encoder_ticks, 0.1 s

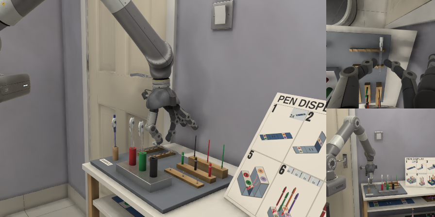R joints 0 45 4 96 -10 41 -47, 660 48 830, 7 6 -100, 77 63 9, 17, tips 0 -21 176, 30 124 157, 0 19 178, -30 124 157. Torso joints 751. Base. Camera 648 -931 1118, 1 98 -19, 100 0 3
2047,2558,2095,3139,1930,2509,1516,17,0,-21,176,30,124,157,0,19,178,-30,124,157,751,0,0,2048

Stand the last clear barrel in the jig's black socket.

2047,2566,2096,3137,1931,2503,1517,17,0,-21,176,30,124,157,0,19,178,-30,124,157,751,0,0,2048
